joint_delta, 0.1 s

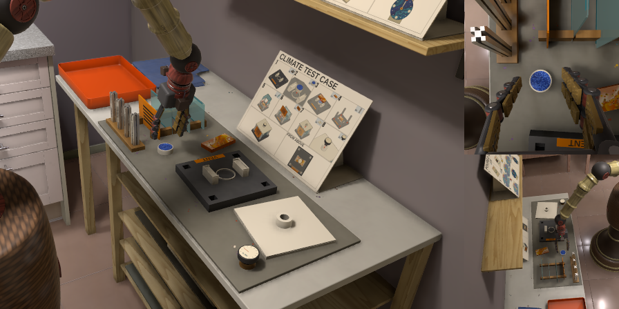R joints -28 47 15 80 33 35 85, 615 408 84, -4 33 -94, 99 11 0, 67. Torso joints 299. Camera 86 -856 836, 44 73 -52, 88 -48 7

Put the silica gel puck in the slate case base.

R497506505498507492494500
